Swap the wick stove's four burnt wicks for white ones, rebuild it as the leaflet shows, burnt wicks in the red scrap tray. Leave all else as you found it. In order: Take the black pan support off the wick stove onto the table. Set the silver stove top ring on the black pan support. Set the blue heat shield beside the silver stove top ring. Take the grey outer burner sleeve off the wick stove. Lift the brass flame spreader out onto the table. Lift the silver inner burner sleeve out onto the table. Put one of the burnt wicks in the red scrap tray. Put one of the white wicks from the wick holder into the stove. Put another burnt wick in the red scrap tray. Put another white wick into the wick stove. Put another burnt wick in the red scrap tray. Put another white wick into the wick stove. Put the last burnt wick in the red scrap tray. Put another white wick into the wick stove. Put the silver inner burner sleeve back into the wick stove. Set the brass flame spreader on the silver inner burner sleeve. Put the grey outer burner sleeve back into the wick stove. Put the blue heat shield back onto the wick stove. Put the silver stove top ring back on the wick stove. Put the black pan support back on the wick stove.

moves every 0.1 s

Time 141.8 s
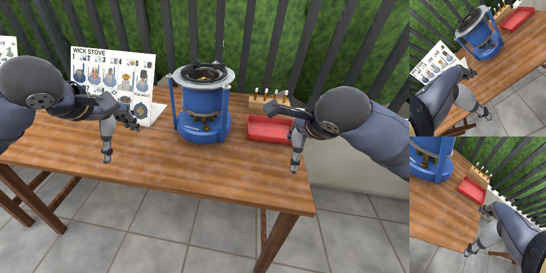C540 R562590342500600500528500596096t515488623i521606624m504606625r487607622l472604602e617569274 L455579340500600500472500404096t515512623i521394624m504394625r488393622l472396602e384574293 E516540

hold
Lm500502500
Li498500500m500519499r500511501l500502501
Li496500500m500544485r500542494l502524507
Li495500500m501556462r502564467l506554496
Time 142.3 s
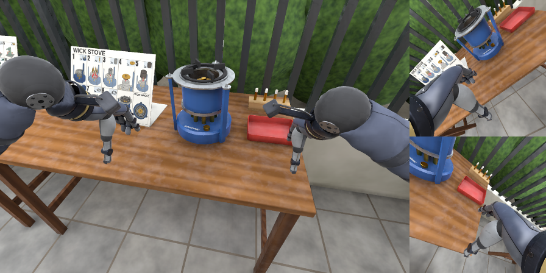C540 R562590342500600500528500596096t515488623i521606624m504606625r487607622l472604602e617569274 L455579340500600500472500404087t515512623i518395624m504426618r487420621l473409608e384574293 E516540

Li496500500m502543456r503553447l507562468
Lm502520467r502525453l504540454
Lm501505486r501504475l502513464
Lm501501493
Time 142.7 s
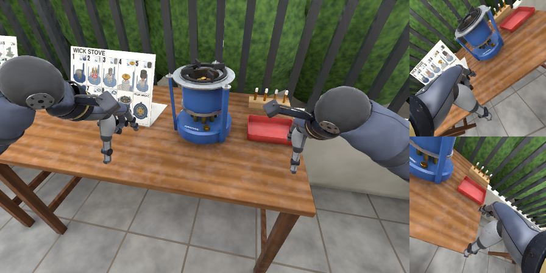C540 R562590342500600500528500596096t515488623i521606624m504606625r487607622l472604602e617569274 L455579340500600500472500404072t515512623i515395624m506457578r490460568l478461564e384574293 E516540

Lm500500495r500500498
Rm500498500 Lr500500498l501500498
Ri498500500m500481499r500489501l500498501
Ri496500500m500456485r500458494l502476507 Ll500500498
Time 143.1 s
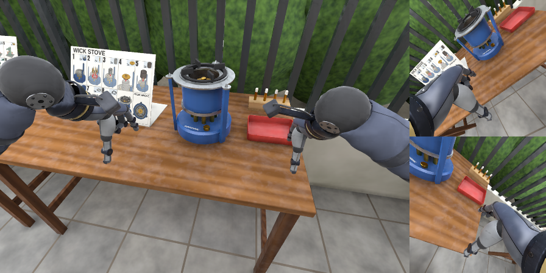C540 R562590342500600500528500596096t515488623i520606624m504595625r487601622l472603603e617569274 L455579340500600500472500404072t515512623i515395624m506457574r490460566l479461562e384574293 E516540

Ri495500500m502444462r502436467l506446496 Ll500500498
Ri496500500m502457456r503447447l507438468
Rm502480467r502475452l504460454
Rm501495486 Ll500500499
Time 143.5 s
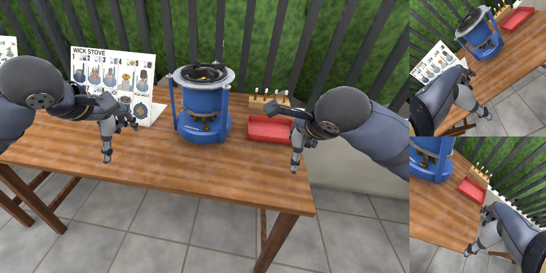C540 R562590342500600500528500596072t515488623i516605624m506544580r490540570l478538570e617569274 L455579340500600500472500404072t515512623i515395624m506457574r490460566l479461560e384574293 E516540

Rm500499493l501500483
Rm500500495r500500498l501500495
R500498500l501499497 L500498500
R500495500l500500498e500495500 L500495500e500495500
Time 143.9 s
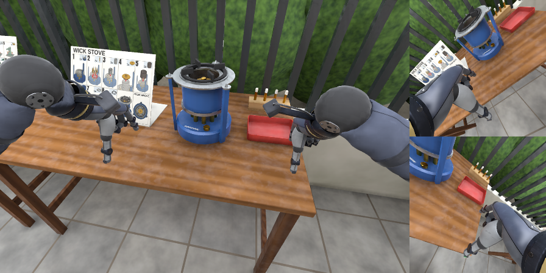C540 R562590342500600500528500596072t515488623i515605624m506543574r490540567l479538561e617569274 L455578340500600500472500404072t515512623i515395624m506457574r490460566l478461560e384574293 E516540

R500490500e500489500 L500490500e500489499
R500484500e500484500 L500484500e500484499
R500480499e500480500 L500480499e500480500
R500476499e500478501 L500476499e501478502
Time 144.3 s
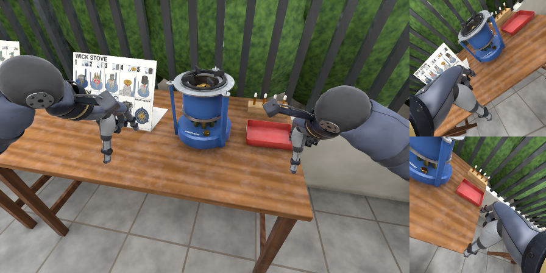C540 R562590342500600500528500596072t515488623i515605624m506543574r490540567l478539560e617570274 L455578340500600500472500404072t515512623i515395624m506457574r490460566l478461560e384575293 E516540

R500474500e500477501 L500474500e502478504
R500476500e499478501 L500476500e502480503
R500479500e500480500 L500479500e501480501
R500481500e500481500 L501481500e500480499
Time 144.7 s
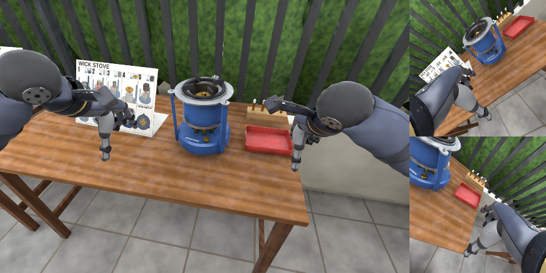C540 R562588342500600500528500596072t515488623i515605624m506543574r490540567l478539560e617569275 L455577340500600500472500404072t515512623i515395624m506457574r490460566l478461560e385575294 E516540

R500479500e500479500 L501479500e500478500
R500479500e500479500 L500479500e500479499
R500479500e500478500 L500479500e499478499
R500478500e500479500 L500478500e500478500
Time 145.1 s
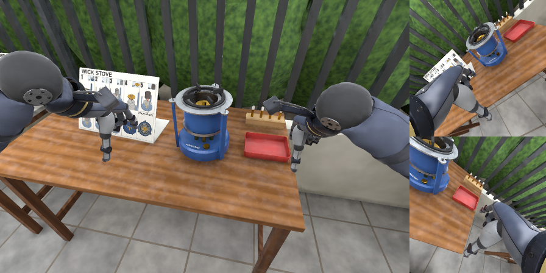C540 R562589342500600500528500596072t515488623i515605624m506543574r490540567l478539560e617568275 L455577340500600500472500404072t515512623i515395624m506457574r490460566l478461560e385574294 E516540

R500477500e500478500 L500477500e500478501
R500479499e500479500 L500479500e500480500
R500481499e501480499 L500481499e499480499
R500481500e500481500 L500480499e500481500
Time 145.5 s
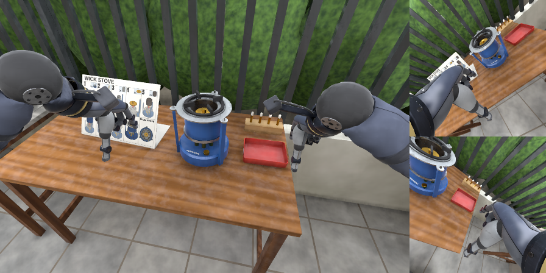C540 R562588342500600500528500596072t515488623i515605624m506543574r490540567l478539560e617568275 L455577340500600500472500404072t515512623i515395624m506457574r490460566l478461560e385574294 E516540

R500481500e500481500 L500481500e500481500
R500481500e500481500 L500481500e500481500
R500482500e500482499 L500482500e500481499
R500479500e500480500 L500479500e500479500
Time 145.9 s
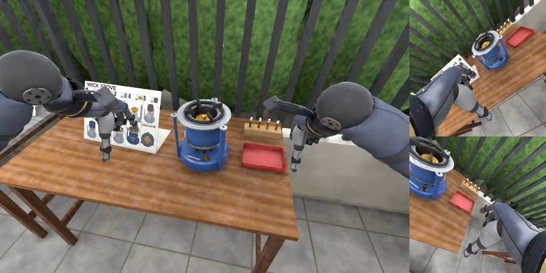C540 R562588342500600500528500596072t515488623i515605624m506543574r490540567l478539560e617568275 L455577340500600500472500404072t515512623i515395624m506457574r490460566l478461560e385574294 E516540

R500480500e500480500 L500480500e500480500
R500480500e500480500 L500481500e500481500
R500481500e500481500 L500481500e500481500
R500481500e500481499 L501481500e500481500
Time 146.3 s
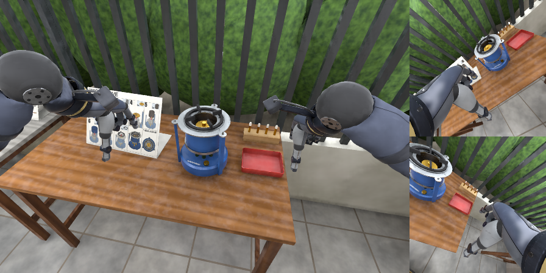C540 R562588342500600500528500596072t515488623i515605624m506543574r490540567l478539560e617569275 L455577340500600500472500404072t515512623i515395624m506457574r490460566l478461560e385575294 E516540

R500485500e501482498 L500484500e498480497
R500490499e501486498 L500489499e497484496
R501495499 L500495499e499492498
hold
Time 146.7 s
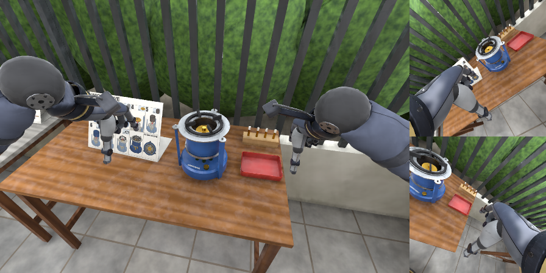C540 R562590342500600500528500596072t515488623i515605624m506543574r490540567l478539560e617569274 L455579340500600500472500404072t515512623i515395624m506457574r490460566l478461560e384574293 E516540

hold
hold
B500500506
B500500520
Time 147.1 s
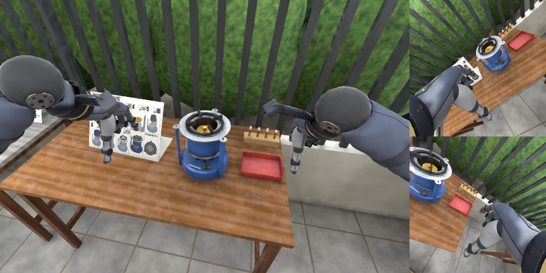C540 R562590342500600500528500596072t515488623i515605624m506543574r490540567l478539560e618568273 L455579340500600500472500404072t515512623i515395624m506457574r490460566l478461560e385574294 E516540

R499499500 B500500539
R497499501 L497500500 B500500554
R496499501 B500500563
B500500565
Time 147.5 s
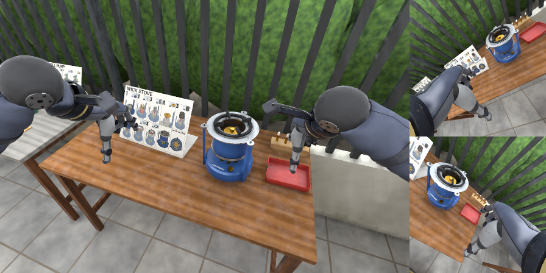C540 R561590343500600500528500596072t515488623i515605624m506543574r490540567l478539560e619568271 L455579340500600500472500404072t515512623i515395624m506457574r490460566l478461560e386574295 E516540

B500500561
B500500551
B500500537
B500500519
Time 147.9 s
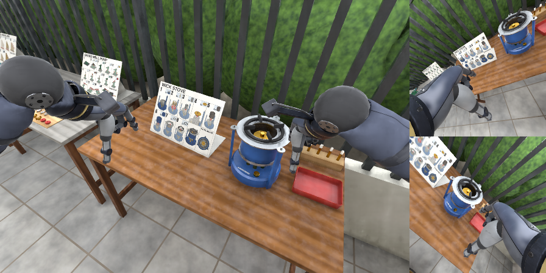C540 R561590343500600500528500596072t515488623i515605624m506543574r490540567l478539560e618568274 L455579340500600500472500404072t515512623i515395624m506457574r490460566l478461560e385574294 E516540

R502500499 B504500505
L502500500 B515500498
L503500501 B528500498
B540500499
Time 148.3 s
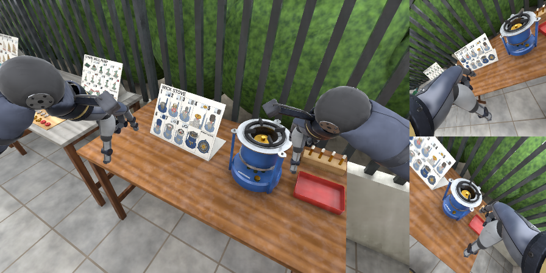C540 R562589343500600501528499596072t515488623i515605624m506543574r490540567l478539560e617568274 L455578341500600501472501404072t515512623i515395624m506457574r490460566l478461560e384574293 E516540

B550500500
B558500501
B562500501
B564500500
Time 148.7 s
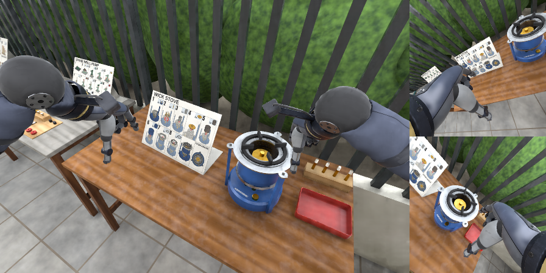C540 R562590342500600500528500596072t515488623i515605624m506543574r490540567l478539560e617568271 L455579340500600500472500404072t515512623i515395624m506457574r490460566l478461560e383574290 E516540

B562500500
B558500500
B550500500
B540500500
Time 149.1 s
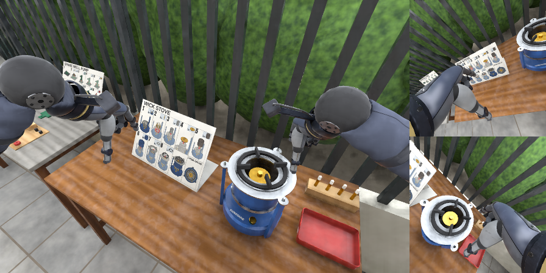C540 R561590342500600500528500596072t515488623i515605624m506543574r490540567l478539560e616568271 L455579340500600500472500404072t515512623i515395624m506457574r490460566l478461560e383574290 E516540

B528500501
B514500500
hold
hold
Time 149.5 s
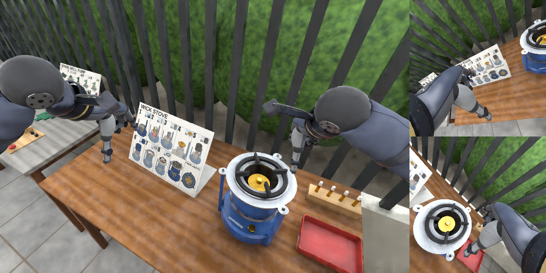C540 R562590342500600500528500596072t515488623i515605624m506543574r490540567l478539560e617568274 L455579340500600500472500404072t515512623i515395624m506457574r490460566l478461560e384574293 E516540

hold
hold
hold
hold
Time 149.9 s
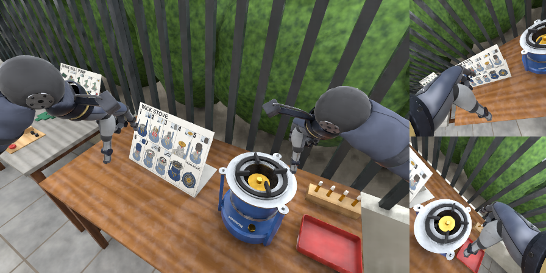C540 R562590342500600500528500596072t515488623i515605624m506543574r490540567l478539560e617568274 L455579340500600500472500404072t515512623i515395624m506457574r490460566l478461560e384574293 E516540

hold
hold
hold
Rt500501500i500497501
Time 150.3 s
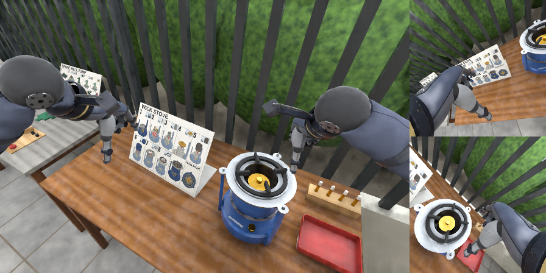C540 R562590342500600500528500596072t515488623i515605624m506543574r490540567l478539560e617568275 L455578340500600500472500404072t515512623i515395624m506457574r490460566l478461560e384574293 E516540

R497502499500498500500t500509501i500486501
R492505496500495500500t500511501i500484501
R487510494500492500500t500515501i500486500
R485516493500489500500t500513500i500489500
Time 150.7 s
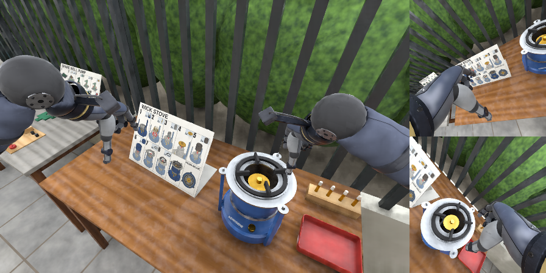C540 R558592341500600500522500598053t515499624i515589625m506543574r490540567l478539560e617570274 L455579340500600500472500404072t515512623i515395624m506457574r490460566l478461560e384574293 E516540

R484521492500487500500t500512500i500493500
R485523493500487500500t500504500i500494500r500500499
R487524494500487500500t500513500i500486499m500500498r500500497l501501498
R491523495500488501500t500503500i500497500m501500500r500500499l501500500
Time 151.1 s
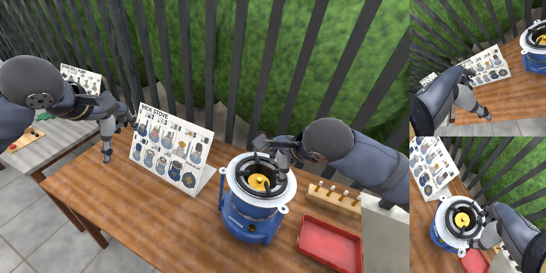C540 R552603338500600500501500600032t515513624i515576625m506543573r490540565l479539559e618575272 L455579340500600500472500404072t515512623i515395624m506457574r490460566l478461560e384574293 E516540

R495518497500491501500i500503500m500500501r500500501
R498513499500494500500t500497500l500500501
R500507500
hold
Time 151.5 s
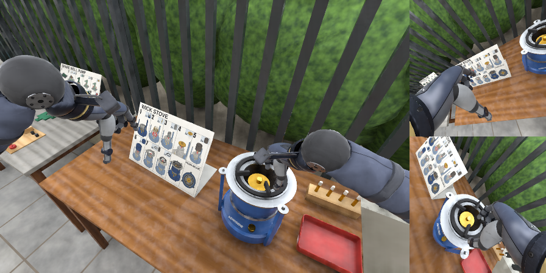C540 R551608338500600500493500600036t515512624i515582625m506543574r490540566l479539560e618578270 L455579340500600500472500404072t515512623i515395624m506457574r490460566l478461560e384574293 E516540

hold
hold
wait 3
R500507500
R500515500
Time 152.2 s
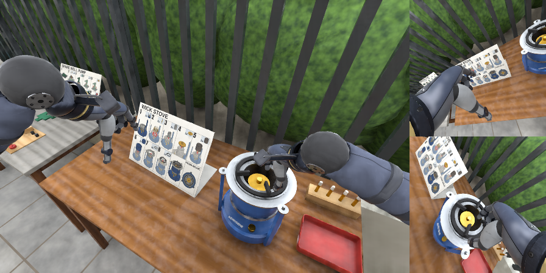C540 R551610337500600500493500600036t515512624i515582625m506543575r490540566l479539560e619579269 L455579340500600500472500404072t515512623i515395624m506457574r490460566l478461560e384574293 E516540

R500520500
R501520500
R500520500e501506496
R500517500t500505500i500496500
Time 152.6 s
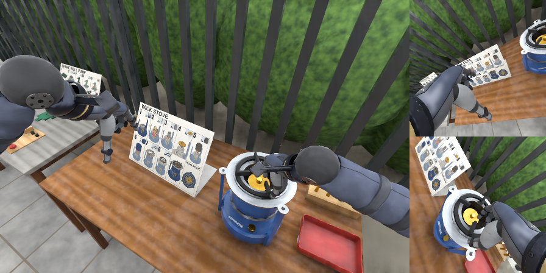C540 R551618338500600500493500600036t515512624i515582625m506543575r490540566l479539560e618582268 L455578340500600500472500404072t515512623i515395624m506457574r490460566l478461560e384574293 E516540

R500512500t500506500i500495500
R500509499t500506500i500495500
R500505499t500504500i500495500
Rt500503500i500495500
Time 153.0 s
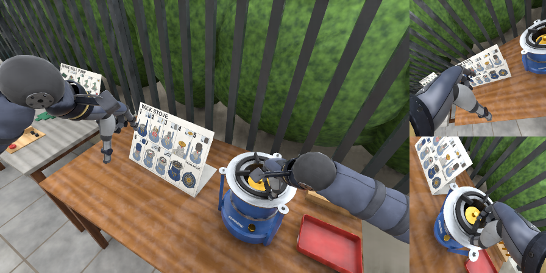C540 R551621337500600500493500600028t515518624i515577625m506543575r490540566l479539560e618584267 L455578340500600500472500404072t515512623i515395624m506457574r490460566l478461560e384574293 E516540

Rt500503500i500501500
Rt500504500
Rt500504500
Rt500504500
Rt500504500
Rt500505499i500495500r500500499
Rt501516496i501483498m500500497r500500498l500500498
Rt502527491i503472493r500500497l501500497
Rt503530489i504470491m500500497r500500497
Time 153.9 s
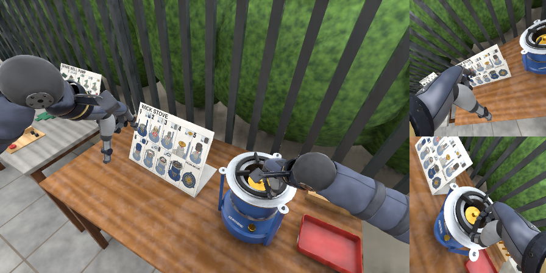C540 R551621337500600500493500600021t515524624i515575625m506544572r490540565l478539558e619584267 L455578340500600500472500404072t515512623i515395624m506457574r490460566l478461560e384574293 E516540

Rt503532489i504469491m500500497r500500497l501501497
R500498500m500500497r500500497
R499490500t502531489m500500497r500500497l500500498
R498481500m500500497r500500497l500500498
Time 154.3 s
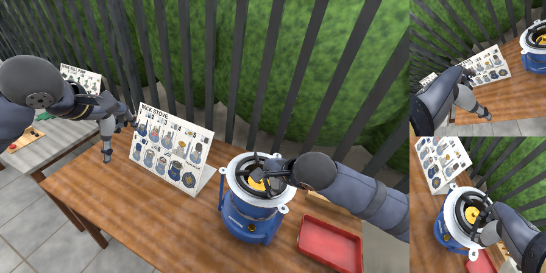C540 R551620337500600500494500600020t516525624i516576625m506544569r490540561l479540555e618584267 L455578340500600500472500404072t515512623i515395624m506457574r490460566l478461560e384574293 E516540

R493475498
R485474495i503468490m500500497r500501497l500501498
R470477491
R457483487t504529490m500500497l500501498
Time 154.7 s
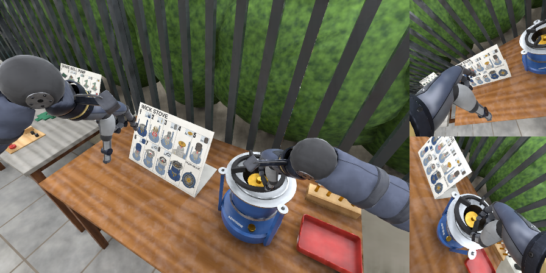C540 R544611335500600499493501600019t514526624i515576626m506544566r490540558l478541553e615580272 L455578340500600500472500404072t515512623i515395624m506457574r490460566l478461560e384574293 E516540

R449490484502499500500
R448494484m500501498r500501499e466501526
R448497483e463501525
R450500483502500500500e461504522
